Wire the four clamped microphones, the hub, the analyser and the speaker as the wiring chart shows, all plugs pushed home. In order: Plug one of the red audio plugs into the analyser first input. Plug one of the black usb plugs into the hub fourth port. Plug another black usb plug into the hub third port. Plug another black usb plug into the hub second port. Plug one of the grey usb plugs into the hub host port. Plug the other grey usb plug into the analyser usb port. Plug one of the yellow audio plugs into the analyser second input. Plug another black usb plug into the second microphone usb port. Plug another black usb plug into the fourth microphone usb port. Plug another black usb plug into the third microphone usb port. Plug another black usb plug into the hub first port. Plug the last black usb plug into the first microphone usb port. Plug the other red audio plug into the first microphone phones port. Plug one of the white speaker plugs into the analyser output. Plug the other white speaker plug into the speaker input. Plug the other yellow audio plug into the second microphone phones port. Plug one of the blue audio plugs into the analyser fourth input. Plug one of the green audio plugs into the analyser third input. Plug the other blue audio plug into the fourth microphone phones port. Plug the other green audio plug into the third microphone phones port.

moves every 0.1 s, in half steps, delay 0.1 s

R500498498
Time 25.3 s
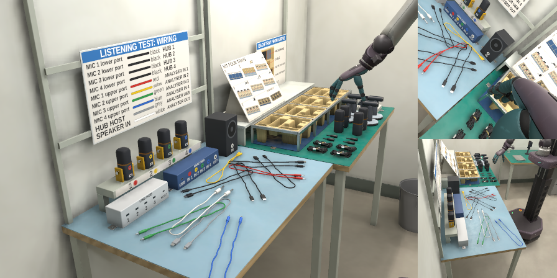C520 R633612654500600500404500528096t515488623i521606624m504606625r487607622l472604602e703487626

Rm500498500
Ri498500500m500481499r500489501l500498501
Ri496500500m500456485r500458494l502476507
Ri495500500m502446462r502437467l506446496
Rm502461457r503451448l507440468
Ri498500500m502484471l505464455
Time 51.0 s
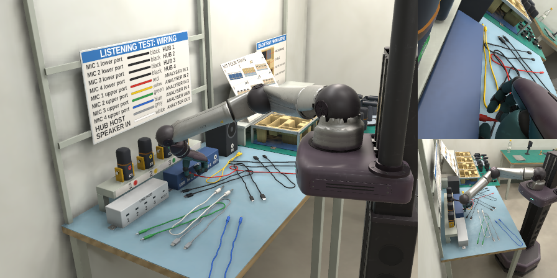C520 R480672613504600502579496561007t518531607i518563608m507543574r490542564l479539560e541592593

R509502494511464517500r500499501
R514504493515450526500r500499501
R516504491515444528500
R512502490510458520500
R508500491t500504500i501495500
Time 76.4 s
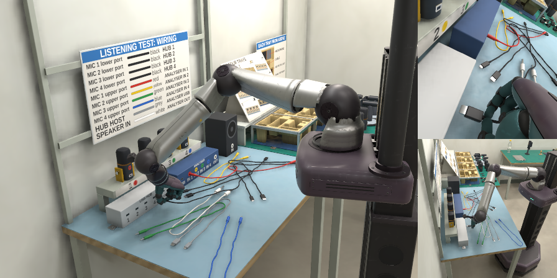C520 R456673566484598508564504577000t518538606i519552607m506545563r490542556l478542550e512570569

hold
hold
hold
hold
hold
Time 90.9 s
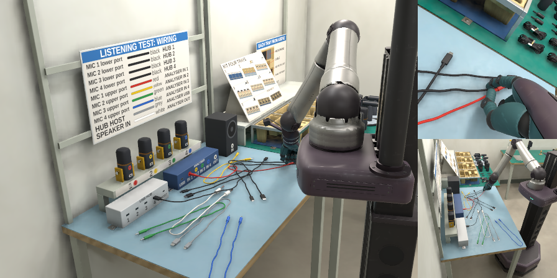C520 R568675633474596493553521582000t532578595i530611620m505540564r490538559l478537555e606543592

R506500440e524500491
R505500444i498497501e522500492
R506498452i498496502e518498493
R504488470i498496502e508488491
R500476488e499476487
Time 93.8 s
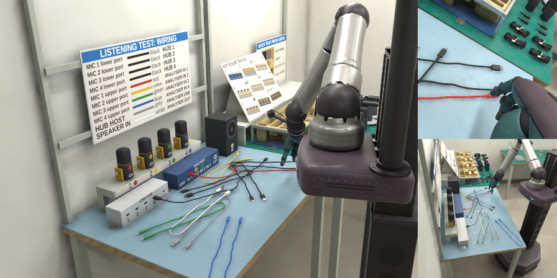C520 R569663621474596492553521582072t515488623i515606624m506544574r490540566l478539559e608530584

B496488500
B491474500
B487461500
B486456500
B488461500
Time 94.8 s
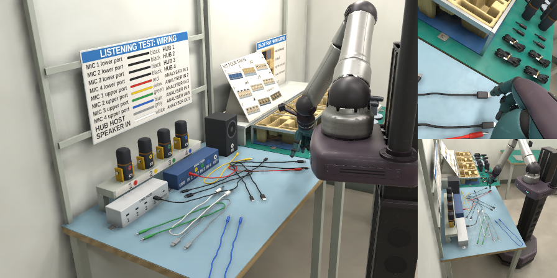C520 R582662639474596492553521582072t515488623i515606624m506544574r490540566l478539559e621530603

hold
R500500500
hold
hold
hold
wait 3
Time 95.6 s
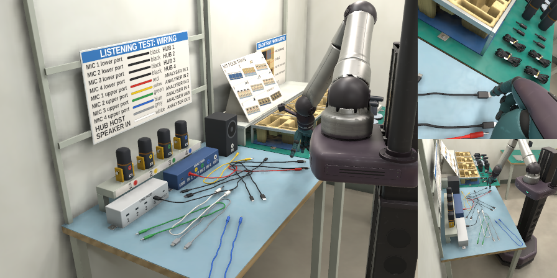C520 R582662640474596492553521582072t515488623i515606624m506544574r490540566l478539559e621530603

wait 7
R500500500500490500500t500514501i500485502
R500500502502478500500t500516500i500483499
R499502506502466498500t500514497i500486495
R496502507502454498500t500510492i501487483
R494504509502444498500t500512484i501489485
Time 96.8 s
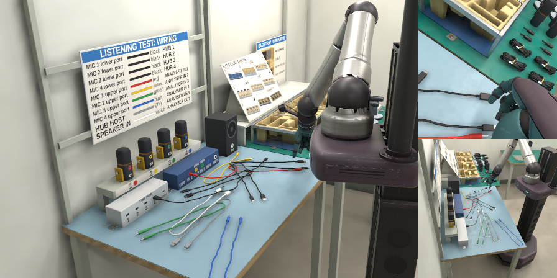C520 R582663641476596489539520590041t516507621i515583617m506544574r490540566l478539559e622530603

R494504509504436499500t500510486i501490490
R496504509504430499500t500511491i501490498e537512491
R496504509504428501500t501510497i502488500e538514492
R496502509506428501500t501512499i501490500
R494502509506428501500t501508500
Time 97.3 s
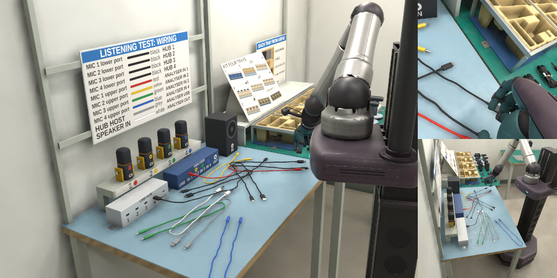C520 R581664643484597482494518598014t517525607i518565608m506544574r490540566l478539559e627532601

R494504509506428501500t501505500
R494504509504428503500t500501500
R496504509504428503500t500498499i501495498m500500499r500500499l501500499
R496504509504428503500t500499500i500499500m500500501r500500501l501500500
R496504509504428503500t501503499i501497499m500500499r499500500
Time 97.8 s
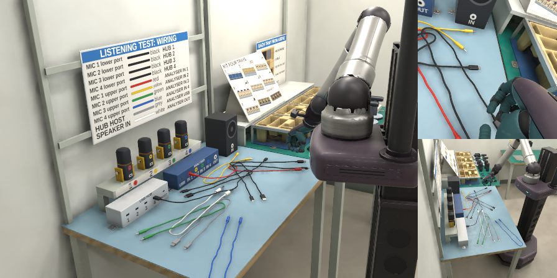C520 R580665644492597479451515586009t517529606i518561607m506543574r490540565l479539559e631535601

R494504509504428503500t501509497i501493497m500500497r500500498l500500498
R494504509504428503500t500502500i500501500m500500501r500500501l500500501
R494504507503428505500m500500502r500500501l500500501
R496506507503428505500i499505502
R496504509501428504500
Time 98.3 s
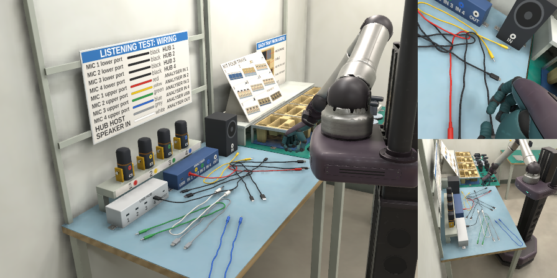C520 R579666647501598479415512551005t518532606i518561607m506543574r490540566l479539560e635541603

R494504507501428504500
R494504507501428504500
R494504507501428504500
R494504507499428504500
R494504509499428504500
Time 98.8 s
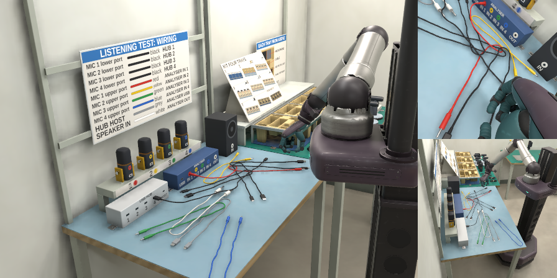C520 R579667649509598483400508498006t517532606i518562608m506543574r490540566l479539560e633552609

R494504509499428504500
R496506509499428504500
R496506507499428504500
R494504507497428504500
R494504507498428502500
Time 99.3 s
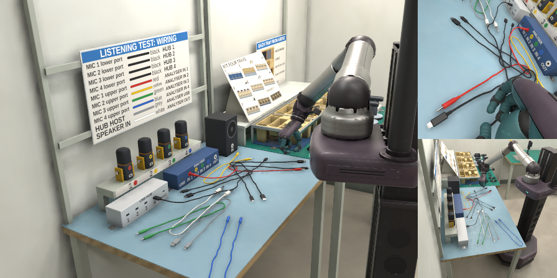C520 R578668651513598487411506454006t517532606i518562608m506543574r490540566l479539560e627559614

R494504507498428502500
R494504507498428502500
R496504507498428502500
R496504507496428501500
R496504507496432501500
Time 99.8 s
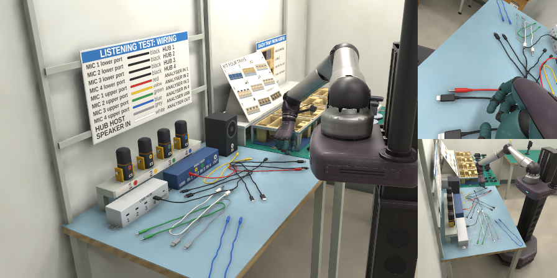C520 R577669653516598493445503417006t517532606i518562608m506543574r490540566l479539560e615565619

R497504505496436501500
R497502505498444502500
R497502504498452500500
R498502502498462500500
R500502502498472500500
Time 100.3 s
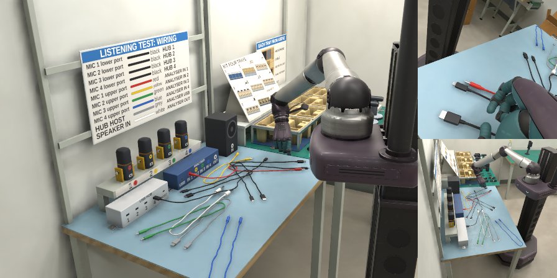C520 R576670654517599498483501401006t517532606i518562608m506543574r490540566l479539560e605569621

R500500500498482500500
hold
hold
hold
hold
R513510499502500500500
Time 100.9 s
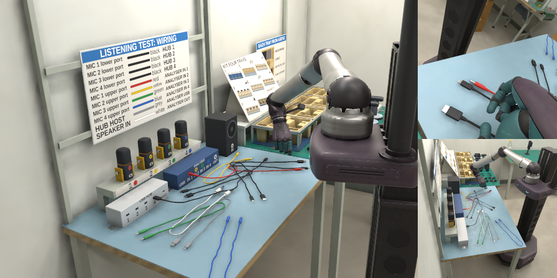C520 R576670655517598498493500400006t517532606i518562608m506543574r490540566l479539560e601569622

R525524497
R535538497502498500500
R538544496
R529542496
R519536498
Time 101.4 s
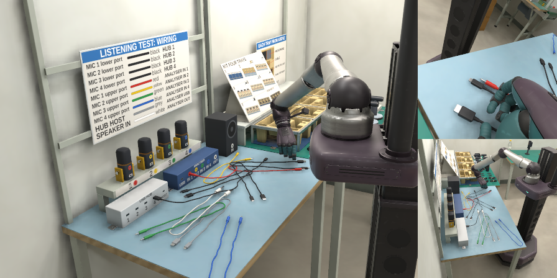C520 R582677655517598499494500400006t517532606i518562608m506543574r490540566l479539560e603573622

R509526498
R504516499
hold
R500502498
hold
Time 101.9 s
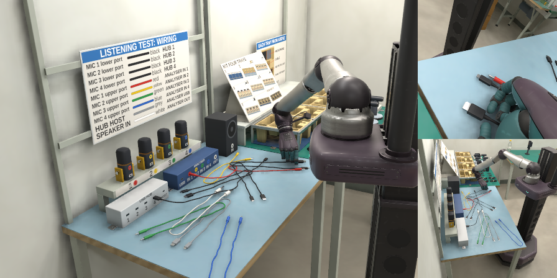C520 R583681655517599499494500400006t517532606i518562608m506543574r490540566l479539560e603576622

Rt500505500i500495500
hold
Ri501495500
Ri501495500
Rt500501500i501495500
Rt500501500i500495500
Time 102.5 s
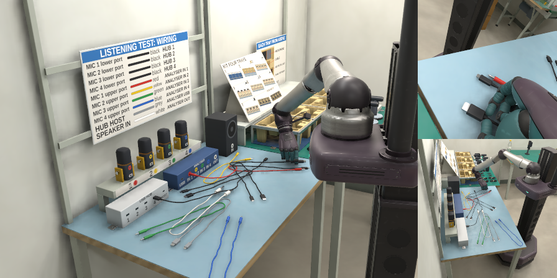C520 R583681655517599499494501400000t517537606i519556608m506543574r490540566l479539560e603576622

Rt500500499i500498499
Rt501508496i501492495m500500497r500500498l500500498
Rt501509495i502491494r500500497
R500494498t501505498i501495498m500500497r500500497l501500497
R500490498t501504498i501496498m500500497r500500497
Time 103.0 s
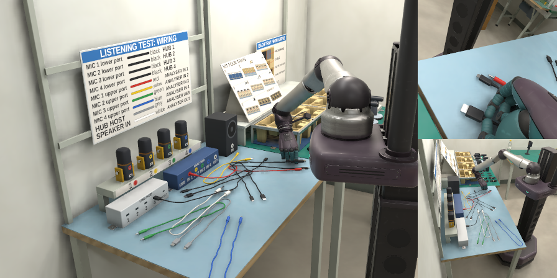C520 R583681655517599499494501400000t518538606i519553607m506543572r490540564l479539558e603576622

R500480498i501495498r500501498l500501498
R500472498i500496498
R500458498
R500450498
R500458498
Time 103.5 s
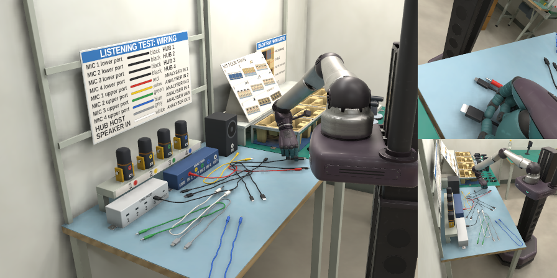C520 R583677655517598500494501400000t518537606i519552608m506543569r490541561l478540555e604573622

hold
Rt500505498i501495497
hold
Rt500506497i501494497
hold
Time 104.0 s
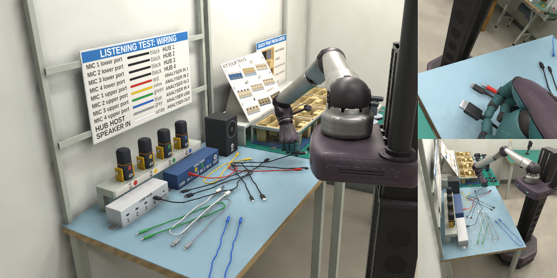C520 R583672655517599500494501400000t518538606i519552608m506543569r490541561l478540555e605569621

Rt501507496i502493496m500501499r500500499
B501504500
Rt501509496i501491495m500500499l500500499 B505516500
B509532500
Rt501511495i499491494m500500498r500501498l500500499 B512543500
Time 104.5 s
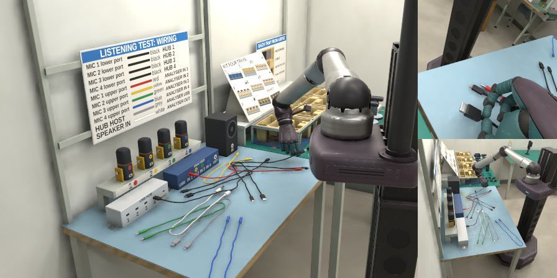C520 R582672653517599499494500400000t518538606i522552608m506544568r490541561l478540555e603568619

Rt502512494i502490493l501500499 B513544500
B511536500
Rt502513493i502488492m500500499l500501499 B506522500
hold
Rt503514492i503487491m500500499r499501499l500501499
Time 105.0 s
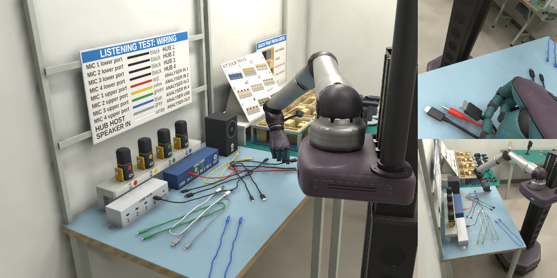C520 R570672634517598500494501400000t517538607i519552609m506544566r490542559l479541554e592569601

hold
R500498498t503515491i503486490m500501499r500500498l500500499
Rt503516490i503485489m500501499
hold
hold
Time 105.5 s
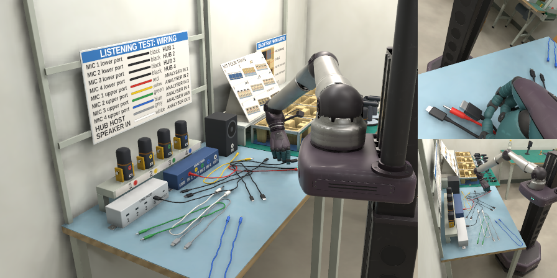C520 R571672635517599500494501400000t517538607i519552609m507545564r490542557l478541552e593568602

R487484495500510500500
R471466490500520500500t503517489m500500498r500501499l500501499
R452444486500534500500
R438426483500546500500
R424410480500558500500
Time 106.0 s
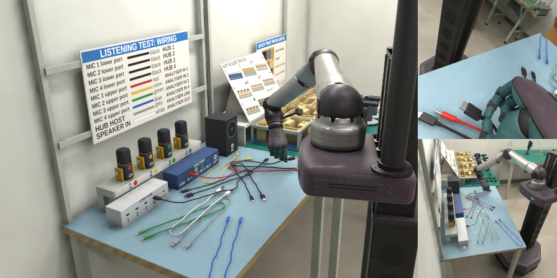C520 R567668634517598498485501401000t517538607i519552609m507545563r490543556l478542551e593566601

R415398478500566500500
R407390475500570502500
R403388474500572502500
R401386473500572502500
R403386474498574502500
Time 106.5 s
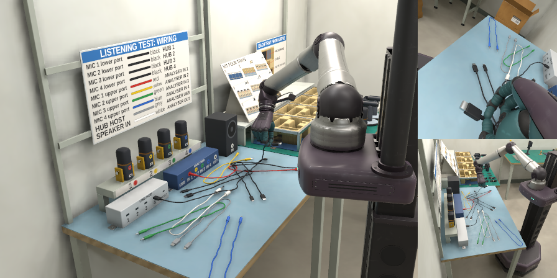C520 R550648630515599491444501417000t517538607i519552609m507545562r490543556l478542551e596551597

R404386472498574502500
R404388472498574502500
R404388472500572502500e503408445
R404392470500572502500e498408440
R408408461500572502500e493410435
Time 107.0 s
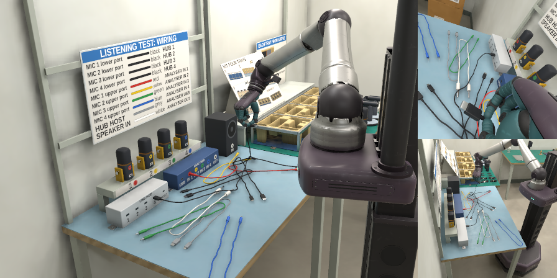C520 R530626624509598485411501455000t517538607i519552609m507545562r490543556l478542551e597532588

R412430449500574502500e486414432
R418464434500574500500
R422492421500574500500
R427524407500572500500
R431544398502572500500
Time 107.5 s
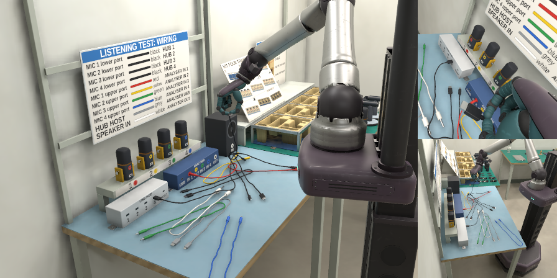C520 R512614614500598482400501504000t517538607i519552609m507545562r490543556l478542551e593515575

R435558391502572500500
R438564387502574500500
R438566385502574500500
R438566387502574500500
R438564387502572500500e351498459
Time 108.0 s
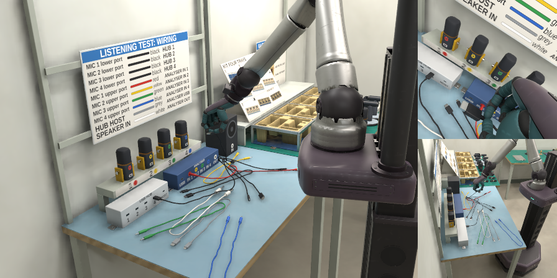C520 R496626591490598485418501557000t517538607i519552609m507545562r490543556l478542551e574506565

R439564389502572500500e346514464
R443566392502572498500e348534473
R448568397502572498500e349552479
R454570405502572500500
R461572412502572502500
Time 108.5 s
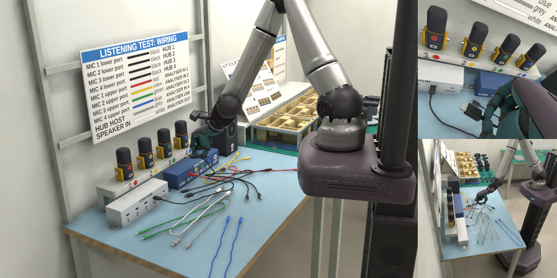C520 R483639570483598492456500590000t517538607i519552609m507545562r490543556l478542551e544513560

R468572420504572503500
R473572425503572505500
R475572432505572505500
R478572436505572505500
R480570441505568505500
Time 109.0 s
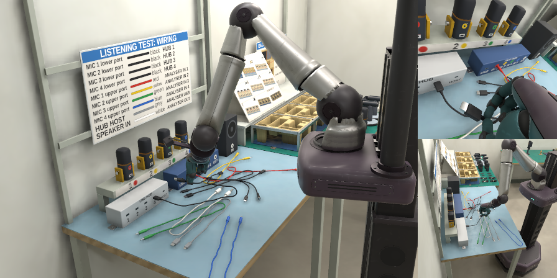C520 R476652556479598502500498600000t516538607i519552609m507545562r490543556l478542551e524527556

R483566445505564505500
R485556452505556505500
R488546459505548503500
R490536469504536503500
R493528476502528500500
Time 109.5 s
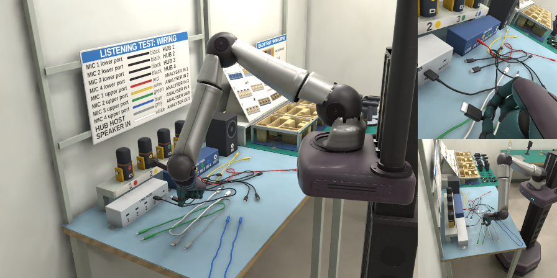C520 R472665545479597516545495589000t516538607i519552609m507545562r490543556l478542551e506547547

hold
R497508493
hold
R500500500500502502500
hold
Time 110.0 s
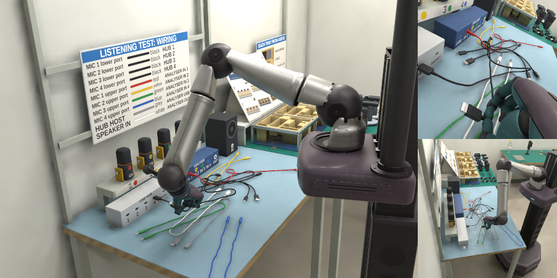C520 R471668543481596518553495585000t516538607i520552609m507545562r490543556l478542551e505550546

R502498500
hold
hold
hold
R493496505498504491500
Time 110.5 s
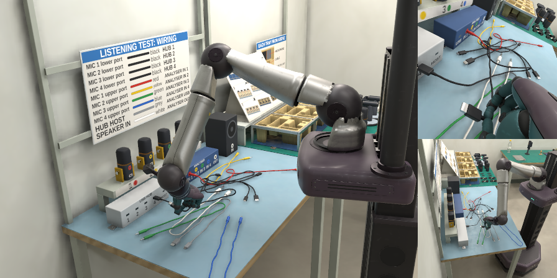C520 R471668543480596518554495584000t516538607i519552609m507545562r490543556l478542551e505550546

R483496511493508484500
R472494519487514473500
R462494527483516464500
R450496533480520459500
R443500537478520459500
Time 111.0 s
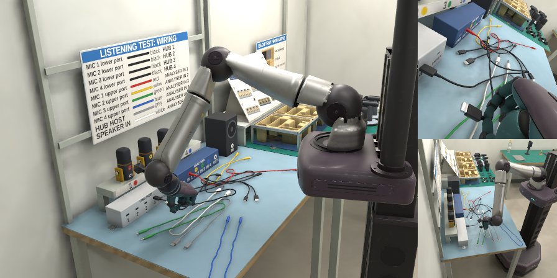C520 R467668545493599514558492581000t516538607i520552609m507545562r490543556l478542551e504554548

R441510541479518465500
R441518539481512474500
R452522533
R464520527493504493500
R480512516
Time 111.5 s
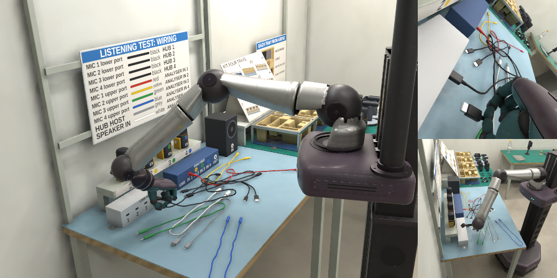C520 R456670552517598500564489576000t516538607i519552609m507545562r490543556l478542551e501570547

hold
hold
R502500502
hold
hold
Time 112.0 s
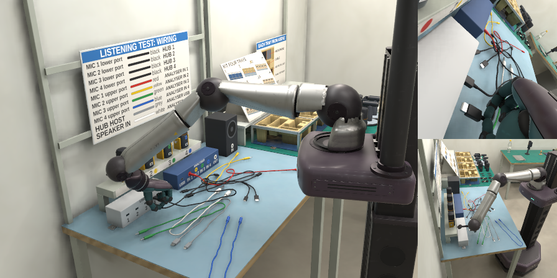C520 R453672554519598499565488575000t516538607i519552609m507545562r490543556l478542551e500574546

hold
hold
R504498503
hold
R504498503
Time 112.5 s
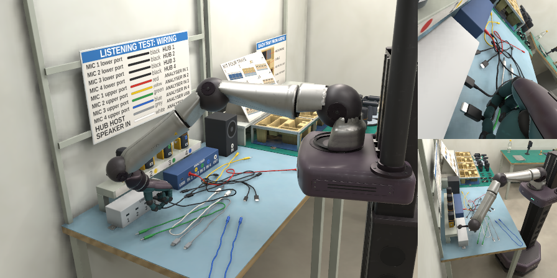C520 R454672555519598499565488575000t516538607i519552609m507545562r490543556l478542551e500574546

R504498503
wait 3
R500498500
R496498501502498502500
R493498503502496502500
R491498504
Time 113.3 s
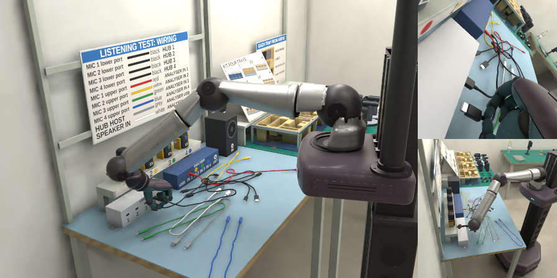C520 R453672555518598500564488576000t516538607i519552609m507545562r490543556l478542551e500574546

R491498506502498502500
R491500506
R491500506
R491498506
R493498507
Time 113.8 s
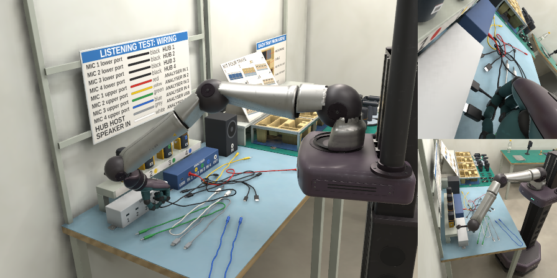C520 R451672556517599501564488576000t516538607i519552609m507545562r490543556l478542551e500575545

R494498507
R495498505
R495498505
R495498505
hold
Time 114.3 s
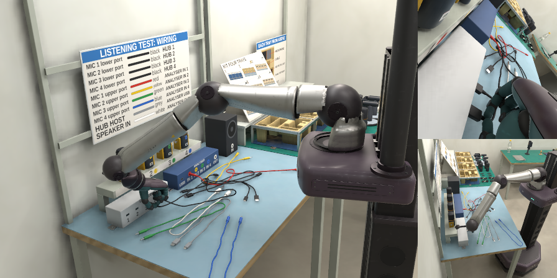C520 R449672557517599501563489576000t516538607i519552609m507545562r490543556l478542551e499577544

hold
hold
R502498500
hold
hold
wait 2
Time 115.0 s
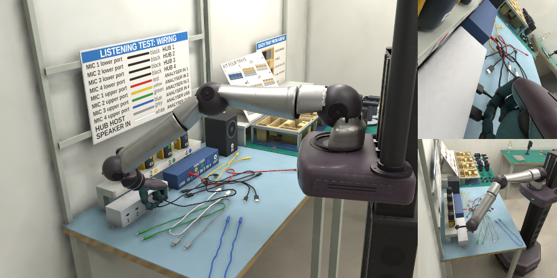C520 R449672557517599501564488576000t516538607i519552609m507545562r490543556l478542551e499577544

hold
hold
R502498502500498500500t504518488i504483487
R499498504495486503500
R496498507491474504500
R494496509491474504500t504519488
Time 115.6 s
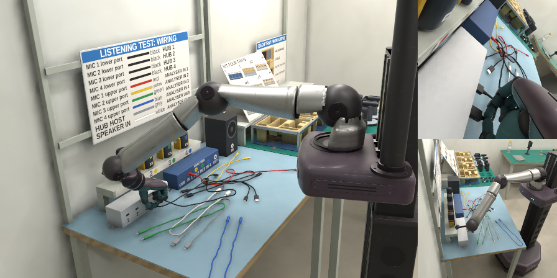C520 R449672557517599501562489578000t516538607i519552609m507545562r490543556l478542551e499576544

R492496511
R487496512
R485498511
R485496513
R483496513t504519487i504482486
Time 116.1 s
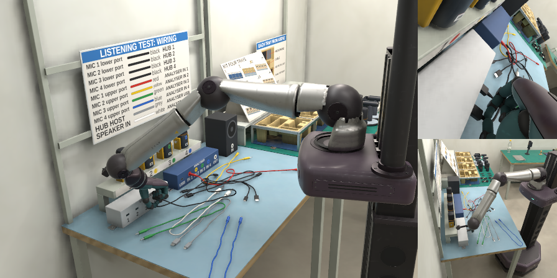C520 R448672558516599498553493584000t516539607i519552609m507545562r490543556l478542551e500574546

R485496513
R485494513
R485494513
R487494514
hold
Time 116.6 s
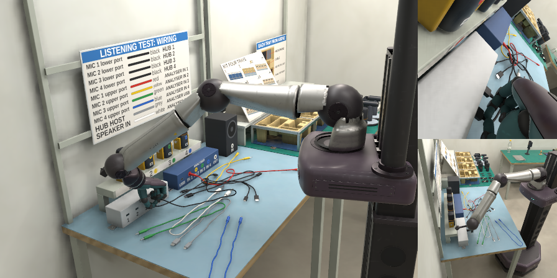C520 R447672558516599498553493585000t514539607i519552610m507545562r490543556l478542551e500575545

hold
hold
R492494511
R496492507502502500500
R499490504
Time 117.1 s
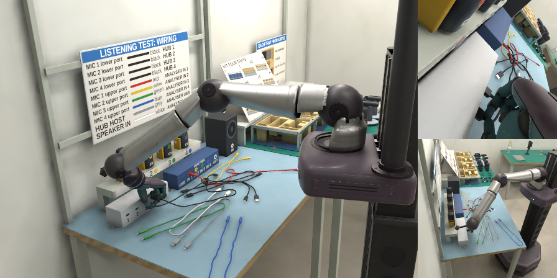C520 R447672558516599498553493585000t514539607i519552610m507545562r490543556l478542551e500575545

R497492505
R494494507
R492494511
R489494512
R487494512
